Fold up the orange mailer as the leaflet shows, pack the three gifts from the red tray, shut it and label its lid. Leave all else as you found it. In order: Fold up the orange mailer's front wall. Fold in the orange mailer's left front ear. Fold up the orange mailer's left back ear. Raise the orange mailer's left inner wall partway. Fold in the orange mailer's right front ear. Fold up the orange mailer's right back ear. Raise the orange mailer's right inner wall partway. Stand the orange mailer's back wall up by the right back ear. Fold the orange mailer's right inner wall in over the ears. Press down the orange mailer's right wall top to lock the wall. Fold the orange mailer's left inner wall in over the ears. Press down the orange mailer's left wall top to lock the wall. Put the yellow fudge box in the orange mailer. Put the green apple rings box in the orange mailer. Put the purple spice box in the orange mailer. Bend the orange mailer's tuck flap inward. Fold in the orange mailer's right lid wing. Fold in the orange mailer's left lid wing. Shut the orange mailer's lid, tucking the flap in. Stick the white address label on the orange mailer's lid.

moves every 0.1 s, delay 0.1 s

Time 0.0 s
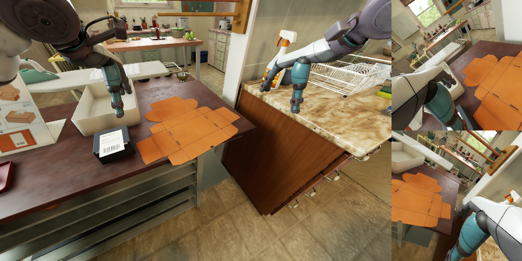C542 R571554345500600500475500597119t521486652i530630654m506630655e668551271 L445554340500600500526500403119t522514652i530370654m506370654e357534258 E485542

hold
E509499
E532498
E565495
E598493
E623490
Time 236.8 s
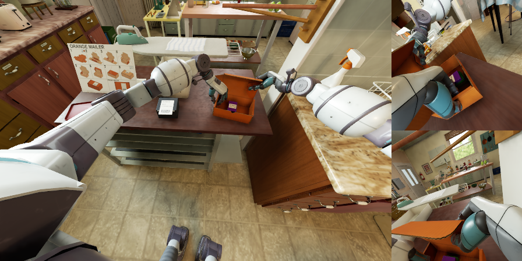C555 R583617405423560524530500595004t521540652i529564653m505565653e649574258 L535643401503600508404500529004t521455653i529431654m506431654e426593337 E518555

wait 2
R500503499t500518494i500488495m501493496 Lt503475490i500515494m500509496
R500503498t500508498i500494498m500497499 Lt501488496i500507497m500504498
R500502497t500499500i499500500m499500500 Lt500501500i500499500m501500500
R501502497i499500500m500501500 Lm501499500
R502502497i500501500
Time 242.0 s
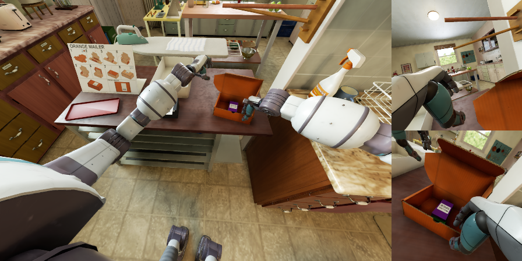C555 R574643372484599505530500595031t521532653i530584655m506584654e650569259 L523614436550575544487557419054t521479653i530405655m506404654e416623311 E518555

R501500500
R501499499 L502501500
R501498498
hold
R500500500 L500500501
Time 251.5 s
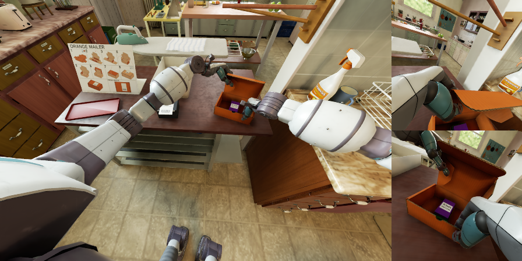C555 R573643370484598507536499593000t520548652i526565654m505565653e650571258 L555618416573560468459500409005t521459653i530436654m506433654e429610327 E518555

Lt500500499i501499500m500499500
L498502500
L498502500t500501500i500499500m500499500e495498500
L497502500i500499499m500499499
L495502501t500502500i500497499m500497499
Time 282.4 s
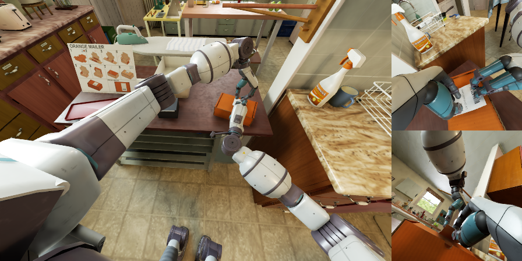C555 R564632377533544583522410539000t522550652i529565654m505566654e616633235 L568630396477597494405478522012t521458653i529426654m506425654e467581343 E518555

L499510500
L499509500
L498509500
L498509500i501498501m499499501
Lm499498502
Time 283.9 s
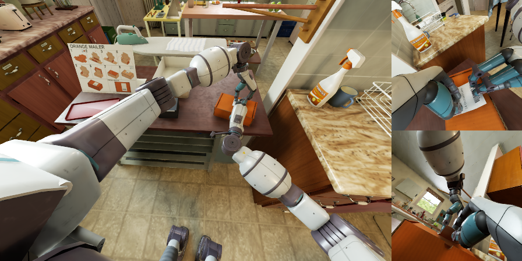C555 R565632377533544583522410539000t522547653i529567654m505568654e616633235 L568634396478597495405480522010t521458653i530427654m506428653e467583343 E518555

Rt500489500i500510500m500509500 Li500492501m499491504
Rt500489500i500508500
Rt500492500 Lm500491505
Rt500495500
Li501495502m500490505
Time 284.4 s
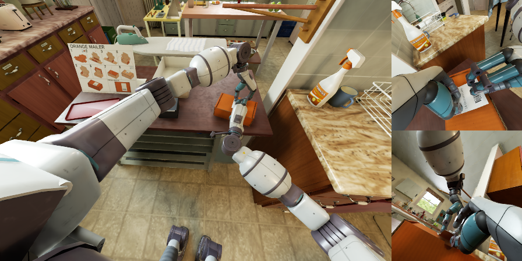C555 R565631377533544583522410539022t521535652i529577654m505578654e617633235 L568634396478597495405479522012t521458653i530424654m506427653e467583343 E518555

hold
R501501502t501497501 Li501496502m499489505
R501500503 Li500497501
R502500503t501498501
R502499504t501499501e503497503 Lm499489505
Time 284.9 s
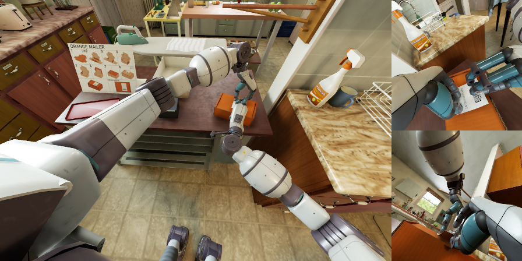C555 R565631378533544583522410539024t521534653i529578654m505578654e617633236 L568634396478597495405480522013t521458653i530424655m506427654e467583343 E518555

R502499505t500500501 Li500498501m500488505
R502499505t500501501
R501500503
R501500503
Rt500501500 Li501499500m499487505
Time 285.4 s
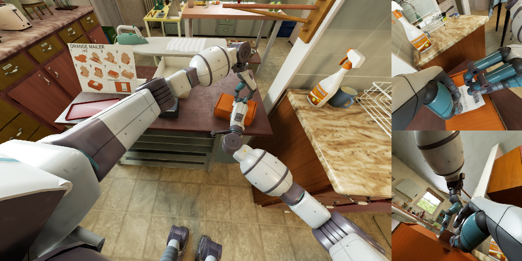C555 R565630379533544583522410539022t522535654i529578654m505578654e617632237 L568634396478597495405480522013t521458653i530424656m506427654e467583343 E518555

hold
hold
Li500499500
Lm500486505
R501502503 Li499500500
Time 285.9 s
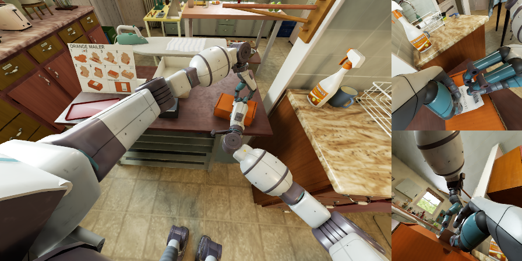C555 R565630379533544583522410539022t522536654i529578654m505578654e617632237 L568634396478597495405480522012t521458653i530424655m506427654e467583343 E518555

Rt500500499 Lm500485505
R501502502
hold
hold
R499501497 Lm499485506
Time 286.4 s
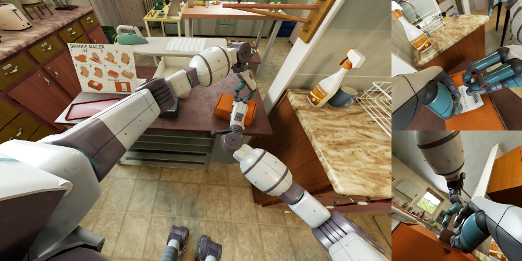C555 R565630379533544583522410539022t521536653i529578654m505578654e617632237 L567634396478597495405479522012t521458653i530425655m506426654e467583343 E518555

R497500493 Li500500499
R496499491 Lm499484506
R496497490t500505499
R495497488 Li500500501
R495497487t499508499e503499494
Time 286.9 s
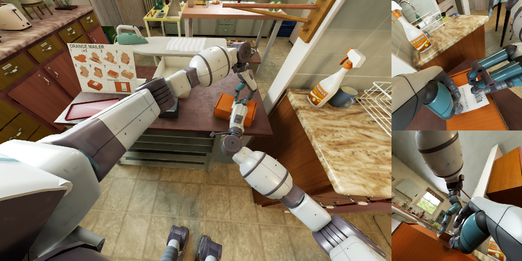C555 R564630375533544583521410539026t522531654i529578654m505578654e617632234 L567634396478597495405479522012t521458653i530425654m506427653e467583342 E518555

R494498488e503499495 Lm499483507
R494497488t500508498
R494499488t500508498 Lm498484506
R494498489
R496499493
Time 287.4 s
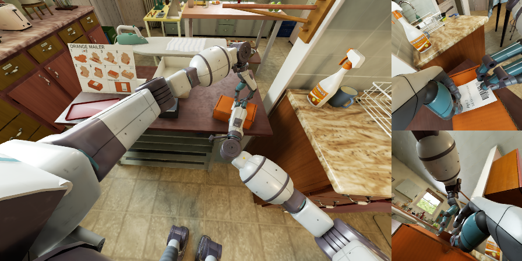C555 R562629370533544584521410538019t521538653i529578654m505578654e618633232 L568634396478597495405480522012t521458653i530427654m506425654e467583343 E518555

hold
Rt500500499 Li500499500m499485506
Rt500499500
Rt500498500
Rt500497501
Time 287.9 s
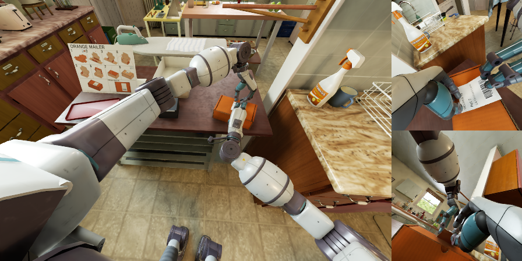C555 R561629368533544583522410539017t521540652i529578654m505578654e618633231 L568634396478597495405480522013t521458653i530426655m505425654e467583343 E518555

Rt500497501
Rt500497501 Lm500486506
Li501499500
Rt500498500
hold
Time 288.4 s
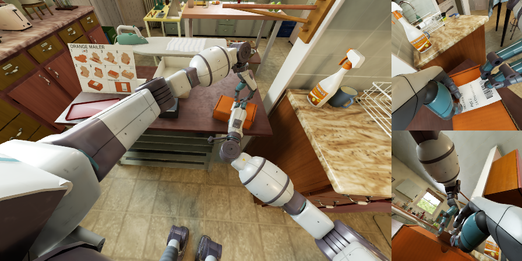C555 R561629368533544583522410539021t521537653i529578654m505578654e618633231 L568634396478597495405480522013t521458653i530425655m506425654e467583343 E518555

Rt500499500 Li499500500
L498507501
L498502501
Rt501500501 L499497501i500501500m499487506
R501501501 L500493501m499489505
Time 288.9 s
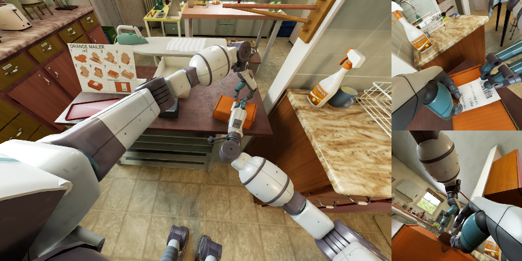C555 R561629368533544583522410539022t521535653i529578654m505578654e618633231 L567633396478597495405479522015t521458653i529425655m506422657e466583343 E518555

R501501502 L501494500m499492503
R502501503 L500497499m500500499
R502501503t500501500 Lm501510495
R502502504 Lm501511495
R503503506 Lm500508496
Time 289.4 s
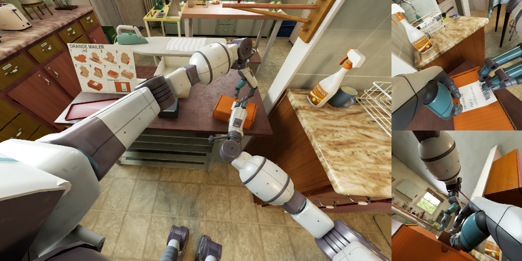C555 R562629369533544583522410539021t522537654i529578654m505578654e618633231 L567630396477597494405479522015t521458653i530426655m506420657e467581343 E518555

R503503506t500499499 Lm500504498
R502502504
hold
L500501500
R500501500
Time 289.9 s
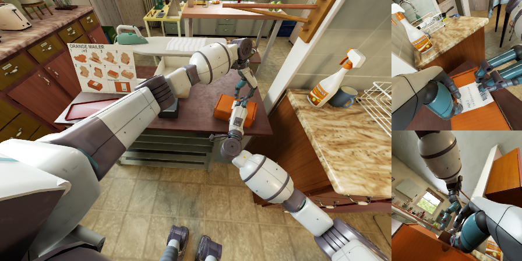C555 R563629371533544583522410539021t522537653i529578654m505578654e617633232 L567630396477597494405479522013t521458653i530426655m506425654e467581343 E518555

hold
Rt499499501
hold
R500501499 L500502500
hold
hold
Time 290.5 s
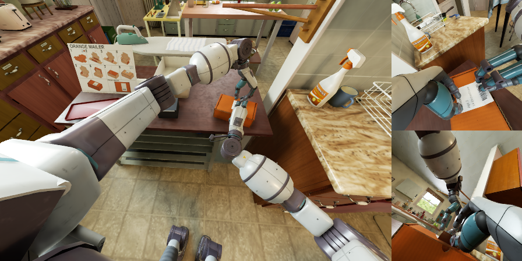C555 R563629371533544583522410539022t521536654i529578654m505578654e618633232 L567631396477597494405479522013t521458653i530426655m506425654e467581343 E518555

hold
Rt500501500i500499501m501499501 L479497503
Ri500496501m501496501 L459494506e459502504
Rt500501500i500495500m500495500 L453494504501500499500e454503503
Ri500493500m500494500 L461497498e460505499
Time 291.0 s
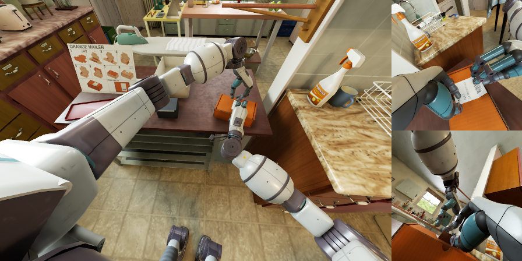C555 R562629371533544583522410539020t521537654i529577655m506577655e617633231 L558629397477597494405479522013t521458653i530426655m506425654e458582344 E518555

Ri500493500m500494500 L471500491
Ri500494500m500495500 L479504487
Ri500494500m500494500 L485505488
Rt500503499i500497499m500499499 L488506492
Rt501509498i500495498m500499499 L492508496
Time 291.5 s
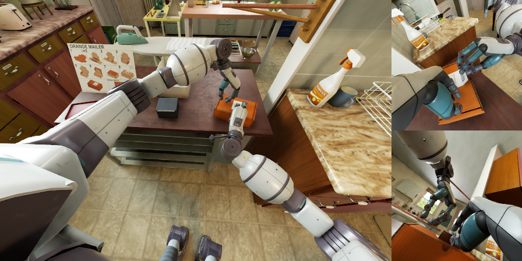C555 R562630371533544583522410539011t521537654i529568655m506569655e618633231 L544629393478597496405479522013t521458653i530426655m506425654e441586342 E518555

Rt501515496i500493496m500498498 L497508499
Rt501517495i500491496m500496498 L500508500
Rt501512496 L500509500
Rt501513496i499491496m500497499 L499509500
Ri499491497m500497499 L499510500
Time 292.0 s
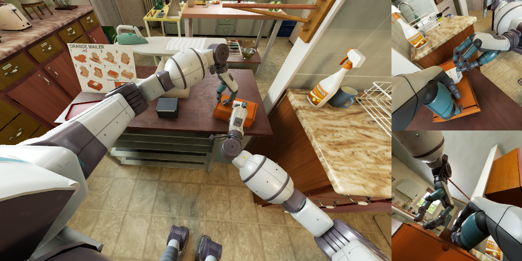C555 R562630371533544583522410539000t522546651i530562653m506565653e617633231 L541634392478597495405479522012t521458653i530426655m506426654e439588341 E518555

Ri500490497 L499507500m500499501
Rm501496499 Lm500498502
Rt501513496 Lm500497502
Ri499490496 Li500498501m500496503
Rt501514496 Li500497501
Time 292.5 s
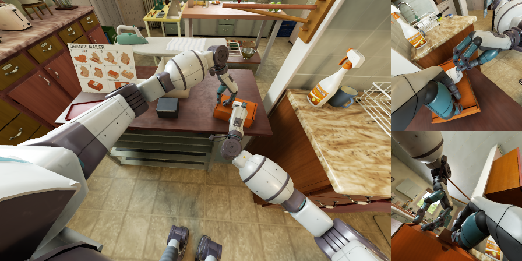C555 R562630371533544583522410539000t522546652i531561654m506563653e617633232 L542635392478597495405480522010t521458653i530427654m506428653e439589341 E518555

Rm500496499 Lm500495503
R500500502 Li500497501m500495503
Li500496501m500494503
R500500502 Lm500494504
hold
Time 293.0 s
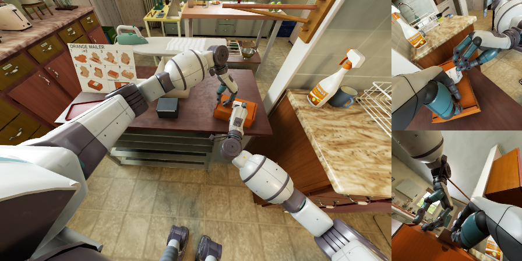C555 R563630371533544583522410539000t522546652i530561654m506563654e617633232 L542635392478598496405480522011t521458653i530427654m506428653e439589341 E518555

L498507501m500493504
hold
R501500503 Li501497501
R501498504 Lm499492504
R501497505
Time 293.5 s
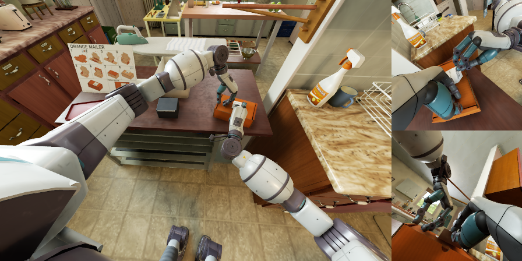C555 R563629372533544583522410539000t522546652i530561654m506563654e617633232 L542635392478598496405480522011t521458653i530426655m506427654e439589341 E518555

R502497505 Lm499491504
R502497506e503496505 Li500497500
R502497506
R502497505 Lm499491504
R501497504
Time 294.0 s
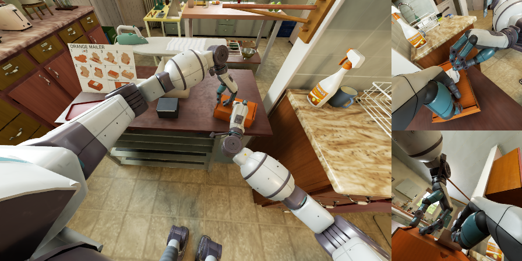C555 R563627374533544583522410539000t522546652i530561654m506563654e618632234 L542635392478598496405480522012t521458653i530424655m506427654e439589341 E518555

R501496504 Lm500490505
R502496504 Li500499501
R502496504t502515495m500495497 Lm500489505
R502496504 Li499500501
R502496504
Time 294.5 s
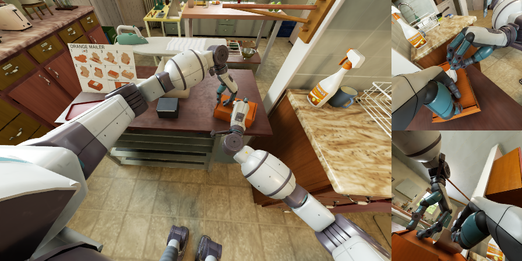C555 R564625375533544583522410539000t522546652i530561654m506563654e619631235 L542635392478598496405480522013t521458653i530424655m506427654e439589341 E518555

R502496504 Li499501500
R501497504
R501497503 Lm499489504
R502497503 Li501500499
R502496503i499489496
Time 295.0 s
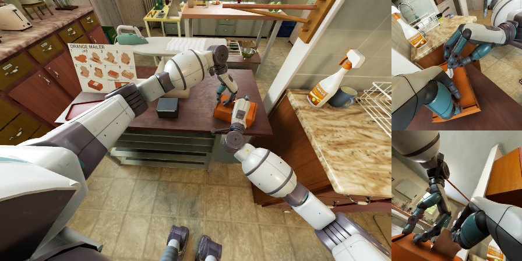C555 R564622376533544583522410539000t523546652i530561654m506562653e619631236 L542635392478598496404480522012t521458653i529425655m506427654e439589341 E518555

R501495503 Lm499488505
R501494502
R500502500t501518494 L500501501500500500500m499487505
Rt501514496i499494498m500499500 Li500501500
R499504499t500509498i499497499m500500501 Lm500489504
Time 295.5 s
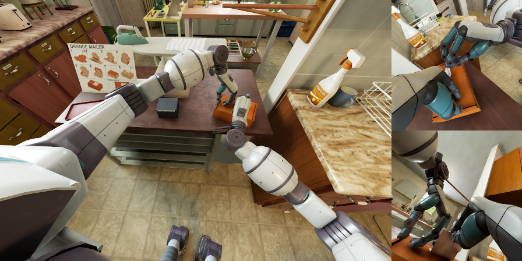C555 R565621377533544583522410539000t523545653i530558654m506561652e619630237 L542634392479598496404480522013t521458653i530425654m505424655e438589341 E518555

R500500500t500505499i499498499m500501501 Lm500492503
Lm500493503
Lm500494503
R500500500
R501498500t501507498i500502501m500498499 Lm500495503
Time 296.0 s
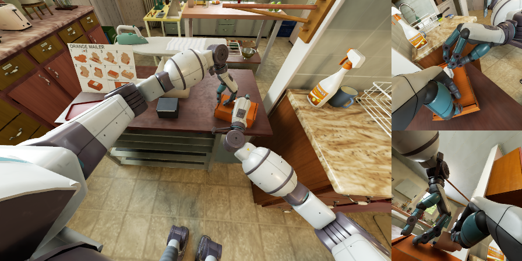C555 R565621376533544583522410539000t522545653i529557653m506563654e619631236 L542634392479598496404480522014t521458653i530426654m506422656e438589341 E518555

R501496501 Lm500495502
R501495501 Lm500496502
R501495501t500505498i500498499
R502495501 Lm500497502
R502495501
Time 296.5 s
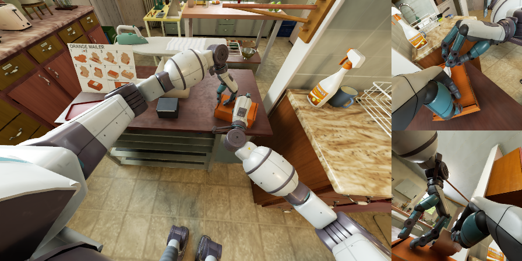C555 R565619376533544583522410539000t522546653i529559654m506562654e619630236 L542634392479598496404480522013t521458653i530426654m506423656e438589341 E518555

R501495501t501507498i500502501m500499500 Lm500498501
R501495502
R501495502
R501495501i500499500 Lm500498501
R502495500t500505498e504496502 Lm500499501
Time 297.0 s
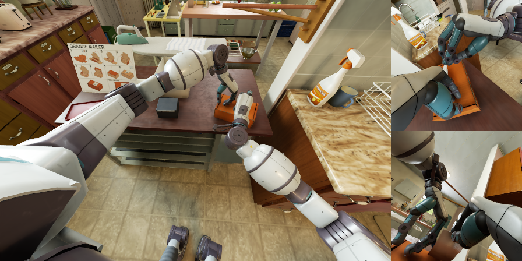C555 R566616377533544583522410539000t522546653i529560654m506562654e619630237 L542634392479598496404480522013t521458653i530426654m506424655e438589341 E518555

R502495501t500505499
R501495501 Lm500499500
R501496501i500497499
Rm500498499 Lm499500500
Rt500505499
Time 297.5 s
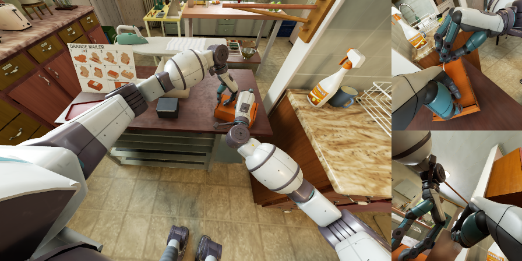C555 R566613377533544583522410539000t522547653i530560654m506562654e621628238 L542634392479598496404480522013t521458653i530426654m506424655e438589341 E518555

hold
Lm500500501
Rm501498499
Ri500497499 Lm501500501
hold
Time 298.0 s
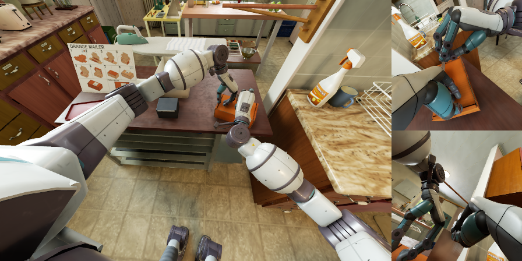C555 R566613377533544583522410539000t521547653i530560654m506560653e621628238 L542634392479598496404480522012t521458653i530426654m505425655e439589341 E518555

Rm500500501
Rt501506498 L499502500
hold
R499500499
hold
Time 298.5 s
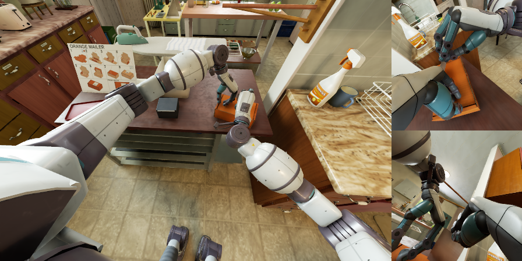C555 R566613377533544583522410539000t521547653i530560654m506560654e621628238 L542634392479598496404480522012t521458653i530426654m506426655e439589341 E518555

R500501500 L499497500
L498491501
L498485504m500499500
L499483507500499499500m500500499
R500500500 L498481515501496496500
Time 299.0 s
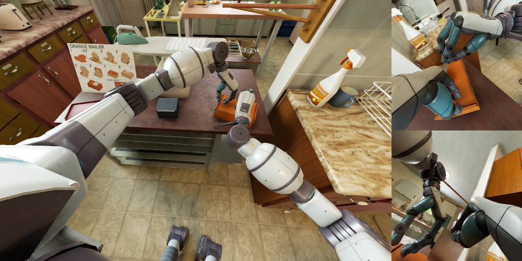C555 R566613377533544583522410539000t521547653i530560654m506560654e621628237 L541631393478598496405480522013t521458653i530426654m506425655e438587341 E518555

L496479525502493493500
L494477534502491490500
L493477537502490489500
L495483528502492492500
hold
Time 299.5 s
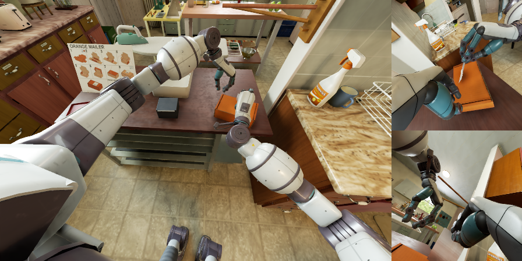C555 R566613377533544583522410539000t521547653i530560654m506560654e621628238 L539619407493600497401493509012t521458653i530426654m506425654e436584342 E518555

L500500501
hold
hold
hold
R501497503
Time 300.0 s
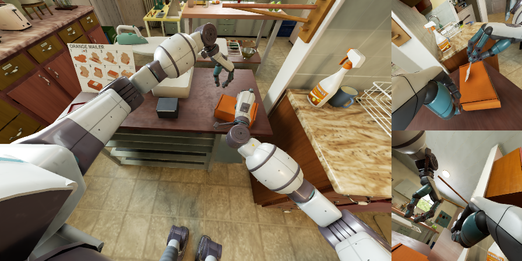C555 R566613377533544583522410539000t521547653i530560654m506560654e621628238 L539617410496600498400496506012t521458653i530426654m506425654e435584343 E518555

R503494506
R504492508
R504493508
R504493509
R503494509e502495507
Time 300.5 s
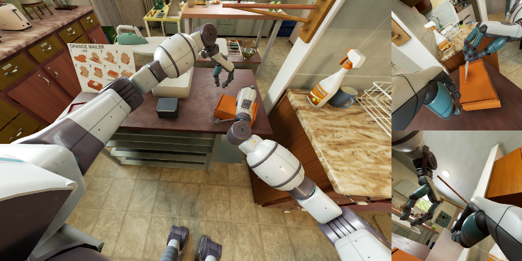C555 R568610379533544583522410539000t521547653i530560654m506560654e621627240 L539617410496600498400496506012t521458653i530426654m506425654e435584343 E518555

R504495509e502495507
R504497509e501496506
R504497510
R504496510
R504498509
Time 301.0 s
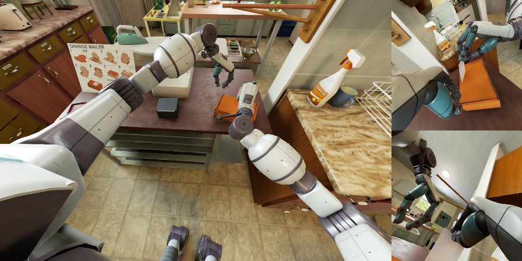C555 R570607385533544583522410539000t521547653i530560654m506560654e621625243 L539617410496600498400496506012t521458653i530426654m506425654e435584343 E518555

R504499508
R503499508
R503500508
R504500508
R504500508
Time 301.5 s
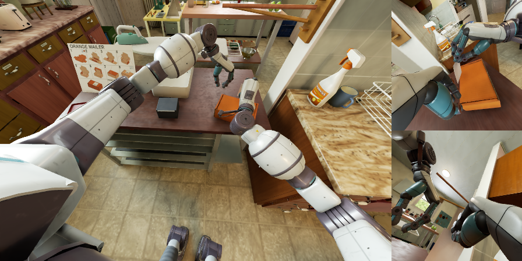C555 R572607390533544583522410539000t521547653i530560654m506560654e620624246 L539617410496600498400496506012t521458653i530426654m506425654e435584343 E518555

R502499505
hold
hold
hold
hold
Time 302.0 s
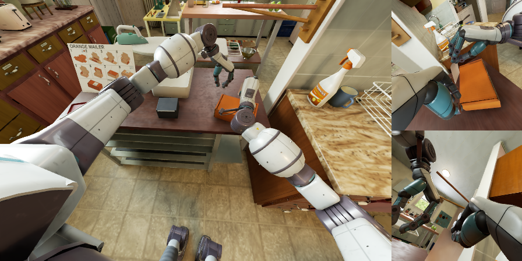C555 R573607392533544583522410539000t521547653i530560654m506560654e620624247 L539617410496600498400496506012t521458653i530426654m506425654e435584343 E518555

R500502498499496498500e511493496
R500503496499491496500
R501504495498490495500
R500504495498490495500
R499503496498490496500
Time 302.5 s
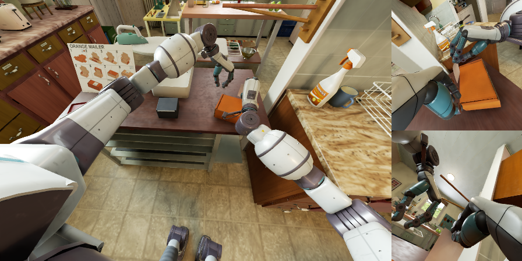C555 R573608391527544586513410542000t521547653i530560654m506560654e626620244 L539617410496600498400496506012t521458653i530426654m506425654e435584343 E518555

R499504496498490496500
R499506495498493497500
R498507494499496499500
R497507493e504499495
R496506491
